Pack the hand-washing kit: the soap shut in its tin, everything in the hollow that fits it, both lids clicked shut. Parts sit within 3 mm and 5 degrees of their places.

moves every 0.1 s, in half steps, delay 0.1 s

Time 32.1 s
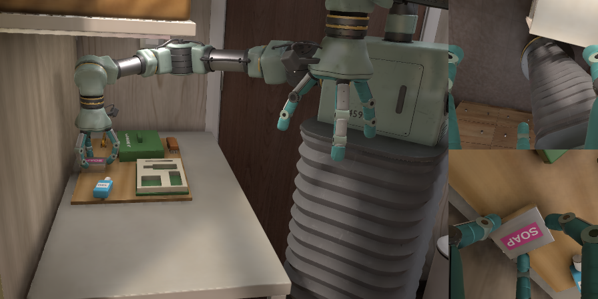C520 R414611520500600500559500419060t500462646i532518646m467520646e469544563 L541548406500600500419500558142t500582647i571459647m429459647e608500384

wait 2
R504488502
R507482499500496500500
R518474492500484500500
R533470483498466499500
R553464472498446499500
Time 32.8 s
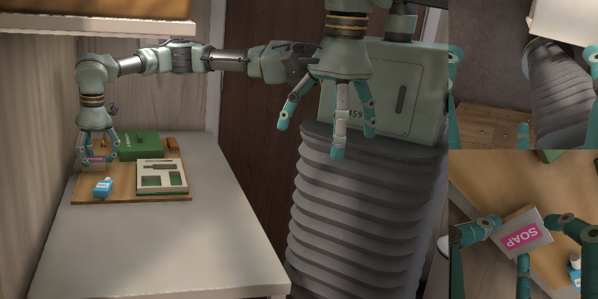C520 R415609519500600500562500421059t500463646i531518646m467520646e469544564 L541548406500600500419500558142t500582647i571459647m429459647e608500384

R567462463496428498500m507494498
R581460456497414497500
R586462453495408496500
R590466450495404496500
R590472449494402498500
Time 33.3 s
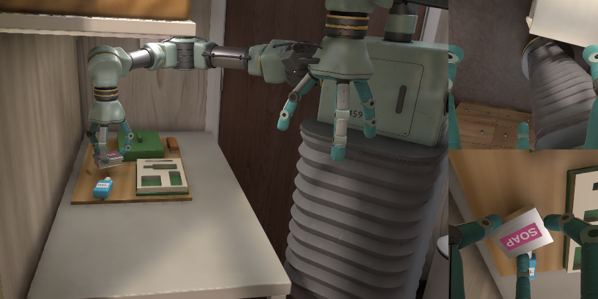C520 R427603512502600499591497459058t500463646i531518646m466519646e471541567 L541548406500600500419500558142t500582647i571459647m429459647e608500384

R592482449494402498500
R592490449492402499500
R592498451492402499500
R590504450492404499500
R584506454492410499500
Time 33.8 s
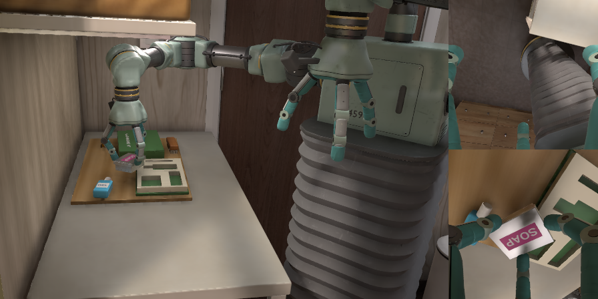C520 R443601502505600497598496520058t500463646i531518646m466519646e471540568 L541548406500600500419500558142t500582647i571459647m429459647e608500384

R575508460492420499500
R561508467494436500500e491504485
R547508476496452498500
hold
R516500493498484499500
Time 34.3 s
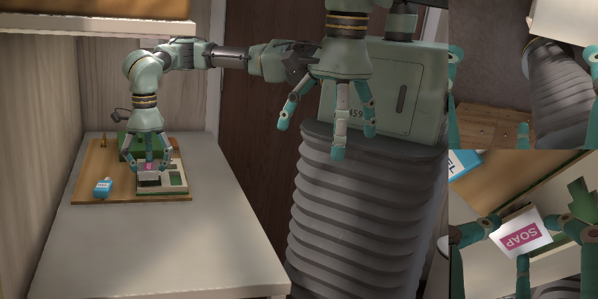C520 R455603495507600495579497562058t500463646i531518646m466519646e470541566 L541548406500600500419500558142t500582647i571459647m429459647e607500384

hold
hold
hold
R501498503498502499500i494497499m508493498
R501500503496502498500
R501504503
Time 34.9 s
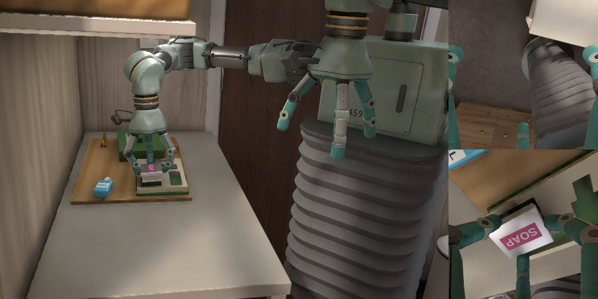C520 R456603495508600495576497565059t500463646i531518646m466519646e470541566 L541548406500600500419500558142t500582647i571459647m429459647e607500384

R501506503
R503508503
R502506501
R502504501
R501502503
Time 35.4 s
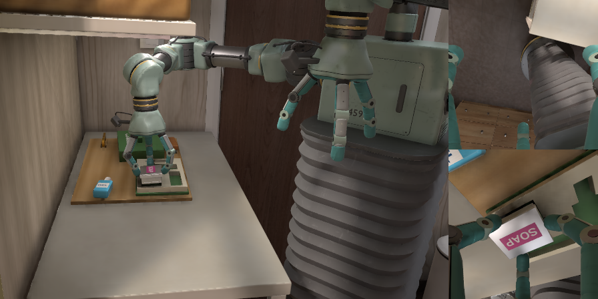C520 R456605495508599493576498565059t500463646i531518646m466519646e471541567 L541548406500600500419500558142t500582647i571459647m429459647e607500384

R498500504
R498500504
R501502503
R504506502502500505500
R507514499506500511500
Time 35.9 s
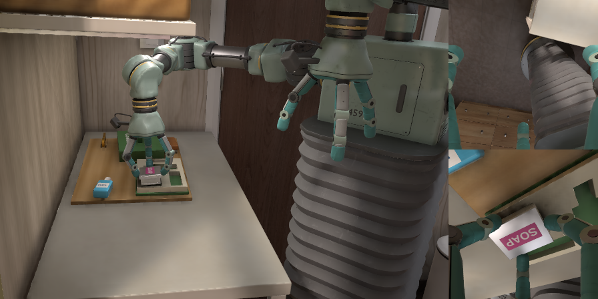C520 R455605496509599494576498565059t500463646i531518646m466519646e471541567 L541548406500600500419500558142t500582647i571459647m429459647e607500384

R510520496508500516500i495496499m508494498
hold
R508510497
hold
hold
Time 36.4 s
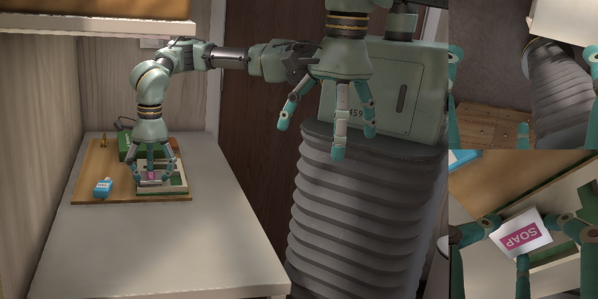C520 R456609495502600497576501565059t500463646i531518647m466519646e470542566 L541548406500600500419500558142t500582647i571459647m429459647e607500384

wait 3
Rt500503499i498499499m504497499
R504492502t500501500i499500500m500500501
R504480502t500499500i501501500m499501500
R502466501500502500500t500498500i502501500m498501500
R493462495500512500500t500498500i502501500
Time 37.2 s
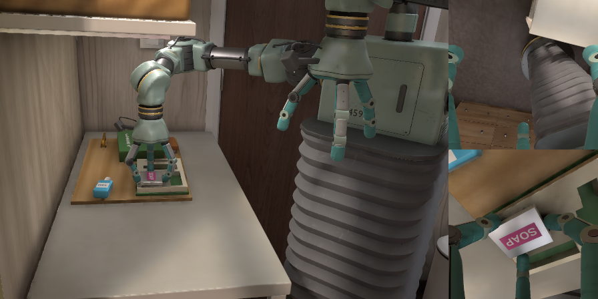C520 R456608495501600497576501565061t500461646i532518647m465520647e470542565 L541548406500600500419500558142t500582647i571459647m429459647e607500384

R480466490502526501500t500504500i497499500m504498500
R466472482502544501500
R456478475503560499500
R445480471502570501500i498499500
R439484469502578501500t500505499i493496498m506496498e478512448
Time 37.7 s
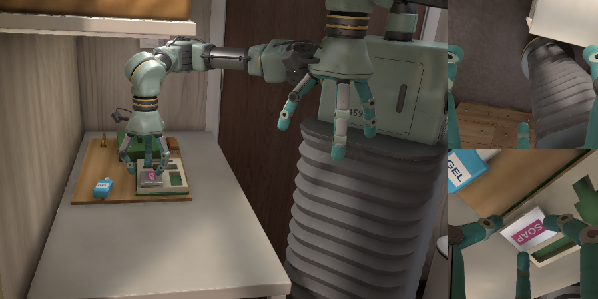C520 R452603493501600498586500551055t500464646i530518647m468518646e469542563 L541548406500600500419500558142t500582647i571459647m429459647e607500384

R438490468502582501500t500501500i498499500m502499500e478510443
R438498468502584501500i501501500
R436506467502584501500
R438516468502584501500
R439522469502578501500
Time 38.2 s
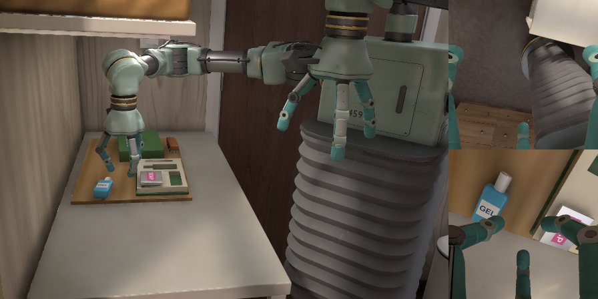C520 R441602487501600499600499501051t500466646i528517646m471517646e465545554 L541548406500600500419500558142t500582647i571459647m429459647e607500384

R447524472502572501500
R457522478502558501500
R468520483501544503500
R482512491501528503500
hold
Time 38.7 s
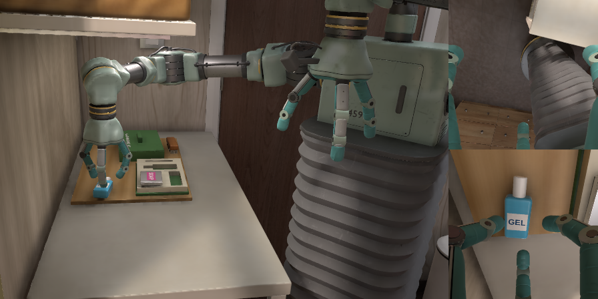C520 R430607482501600500591500459052t500466646i529517646m471517646e463548545 L541548406500600500419500558142t500582647i571459647m429459647e607500384

hold
hold
hold
R500510500498500499500
R500520500
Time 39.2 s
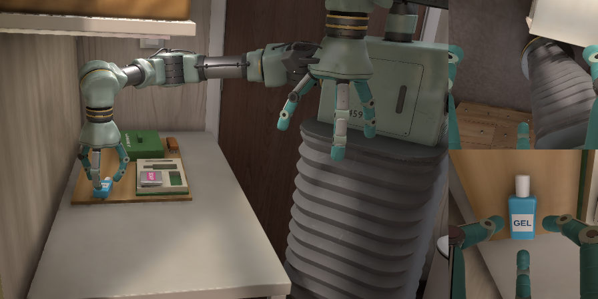C520 R429608481500600501588501453052t500466646i529517646m471517646e463549543 L541548406500600500419500558142t500582647i571459647m429459647e608500384

R500524500
R502520501t500503500i497498500m503498500
R502512501t500504500m504498500
R504506502t500504500i497498500m504498500
Rt500504500i497498500m504498500
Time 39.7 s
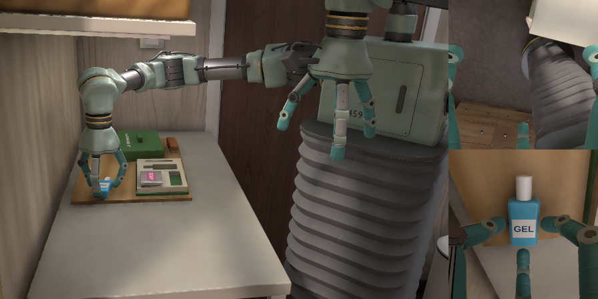C520 R428612481500600500588500453046t500469646i527516646m473515646e463551543 L541548406500600500419500558142t500582647i571459647m429459647e607500384

Rt500504500i497498500m504498500
R502498501t500504500i497498500m504498500
Rt500499500i501500500m500499500
Rt500503499i496497499m504497498
Rt500506498i492495497m508495497
Rt500509497i488493496m511494496
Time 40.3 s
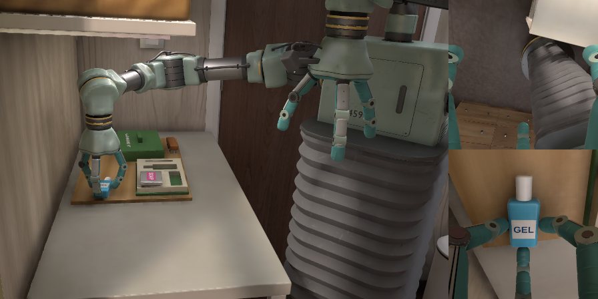C520 R429612481500600500588500453041t500472646i526515646m476514646e463551543 L541548406500600500419500558142t500582647i571459647m429459647e607500384

R504490500
R506482502500498500500i490494496
R513472510500488500500
R524464521499474502500
R538456535499454502500
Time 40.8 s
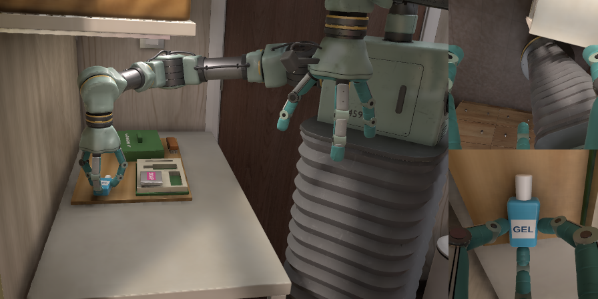C520 R429610482500600500589500455037t500473646i524514646m478513646e463550544 L541548406500600500419500558142t500582647i571459647m429459647e607500384

R550450547500436504500
R560446559501424503500
R567446564501416503500
R568452567501412503500
R569462568503412503500
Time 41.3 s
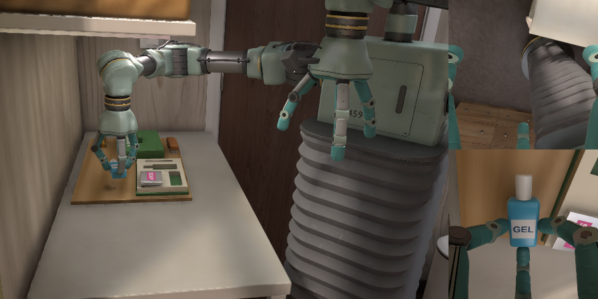C520 R438602491498600499600502495037t500473646i524514646m478513646e466545555 L541548406500600500419500558142t500582647i571459647m429459647e608500384

R569476568503410503500
R569486568503410503500
R569496568503410503500
R569500568503410503500
R569508568503410503500
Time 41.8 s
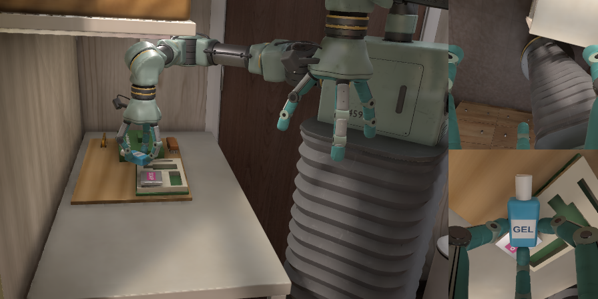C520 R450598503496600499586504550037t500473646i524514646m478513646e472538570 L541548406500600500419500558142t500582647i571459647m429459647e608500384

R570514566506412502500
R567522562506416502500
R559524557506426502500
R548524546504438502500
R538520535502454501500e524488525
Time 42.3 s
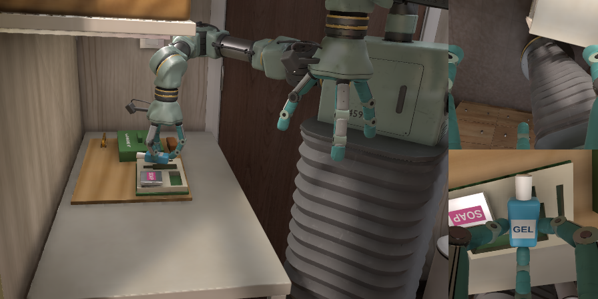C520 R462602515494600500548503588037t500473646i524514646m478513646e481532582 L541548406500600500419500558142t500582647i571459647m429459647e607500384

R526512521500470500500e515496515
hold
hold
hold
hold
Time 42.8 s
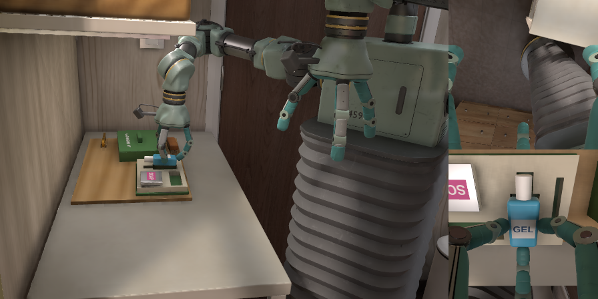C520 R465604518494600499533503595037t500473646i524514646m478513646e484530586 L541548406500600500419500558142t500582647i571459647m429459647e607500385

hold
R503500503501500503500
R502504505i491493496m509496497
R504506506
R503508503
R503506503
R504506502
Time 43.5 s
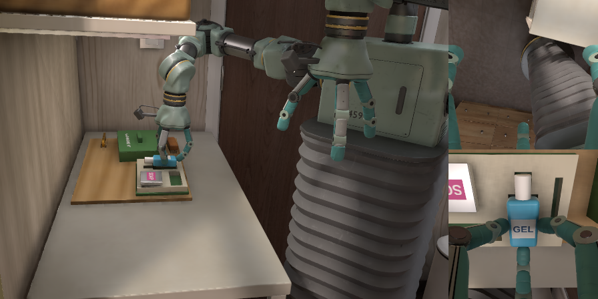C520 R465606519493600500532503595037t500473646i524513646m478513646e485530586 L541548406500600500419500558142t500582647i571459647m429459647e607500385

R504504502499498502500
R504502500
R506502500
hold
R504504502501500498500i490494496m507495497
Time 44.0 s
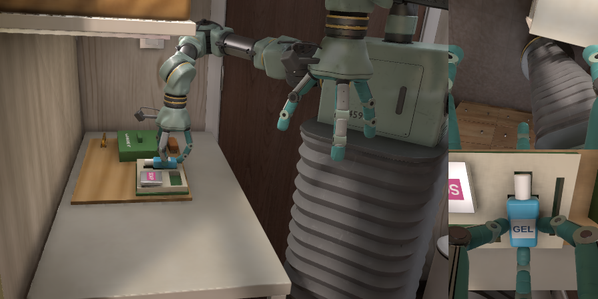C520 R465607519493600499532503595037t500473646i525513646m479513646e485530586 L541548406500600500419500558142t500582647i571459647m429459647e607500384

R504506502
R500510500501500492500
R498512499503500488500
R498512499t500509497i490496497m505496499
hold
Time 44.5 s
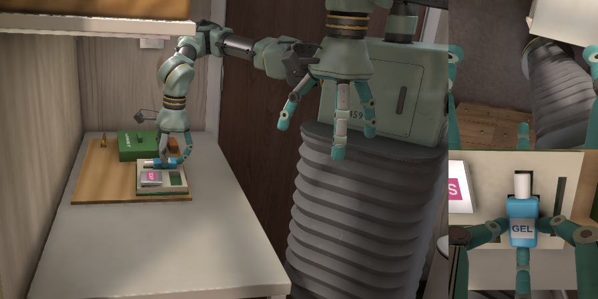C520 R466608519496600500532501595037t500472646i524513645m479512645e484531585 L541548406500600500419500558142t500582647i571459647m429459647e607500385

hold
Ri492493497m508496497
hold
hold
Rt500506498i494494497m506497498
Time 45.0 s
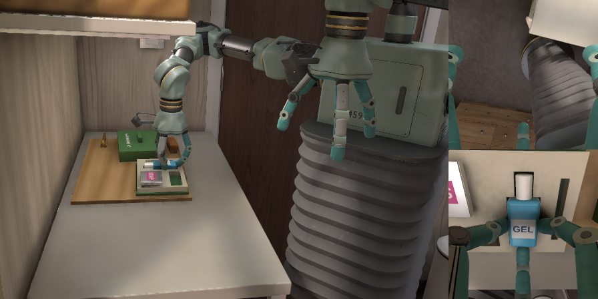C520 R465609519499600501532500595037t500473646i523514646m478512646e483531584 L541548406500600500419500558142t500582647i571459647m429459647e607500385

R502496501t500502499i498498499m502499499
Rt500499500i500501500m499500500
Rt500498500i501501500m498501500
Rt500497500i502501500m497501500
Rt500498500i502501500
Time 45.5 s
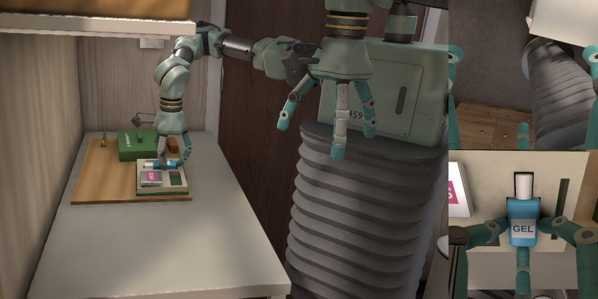C520 R465609519499600501532500595041t500471646i525515646m477513646e483531584 L541548406500600500419500558142t500582647i571459647m429459647e607500384

Rt500499500m498501500
Ri501500500m498502500
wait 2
R504494502t500499500m499501500
R504484502
R501472503500504500500i501500500
R495470507500514500500
